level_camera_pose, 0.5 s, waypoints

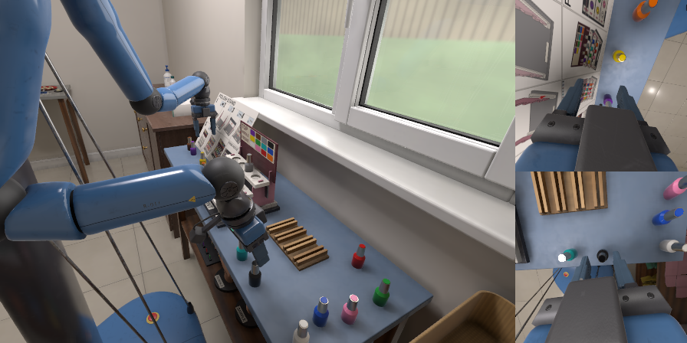R 11 433 440, 28 94 19, 56 0 -83, 42. L -220 402 1129, 7 99 -12, -88 0 -47, 64. Base. Camera 535, 2 46 89, 100 -3 0
R503608360528594519556500417042 L445601532507599488412500453064 B500500500

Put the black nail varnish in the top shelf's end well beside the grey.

R503618360
